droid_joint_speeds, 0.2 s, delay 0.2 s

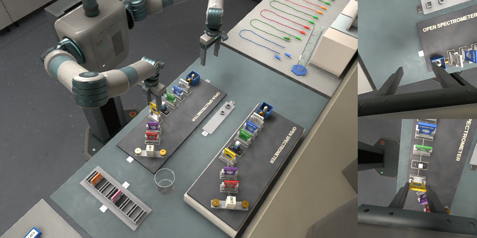R joints 118 18 -115 129 -78 62 12, 417 -41 108, 0 -1 -100, 100 1 0, 50. L joints 91 69 -81 128 96 -97 -128, 454 359 133, 0 0 -100, -12 -99 0, 89. Torso joints 750. Base. Camera 1043 -646 1243, -35 45 -82, 78 62 0

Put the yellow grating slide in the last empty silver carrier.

[-0.04, -0.04, -0.02, -0.02, -0.05, -0.02, 0.05, 0.64, 0.00, 0.00, 0.00, 0.00, 0.00, 0.00, 0.00, 0.30, 0.000, 0.000, 0.000, 0.00]
